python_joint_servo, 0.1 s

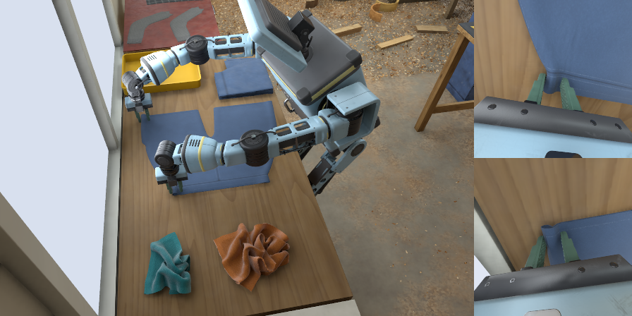R joints 115 30 -102 40 -80 80 -70, 664 -373 14, -4 1 -100, -98 19 4, 29. L joints 112 -2 -96 31 -88 83 -71, 662 71 14, -3 0 -100, -97 24 3, 29. Torso joints 378. Base. Camera 814 970 1198, -28 -60 -75, -91 42 0
right.servo_j([2.006, 0.527, -1.782, 0.694, -1.399, 1.402, -1.222])
right.gripper.move(0.029)
left.servo_j([1.962, -0.030, -1.668, 0.547, -1.537, 1.451, -1.237])
left.gripper.move(0.029)
torso.move(0.378)
base.move(0.000, 0.000, 0.000)

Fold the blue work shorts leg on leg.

right.servo_j([2.006, 0.548, -1.786, 0.739, -1.406, 1.389, -1.198])
right.gripper.move(0.026)
left.servo_j([1.962, -0.001, -1.671, 0.608, -1.541, 1.440, -1.205])
left.gripper.move(0.025)
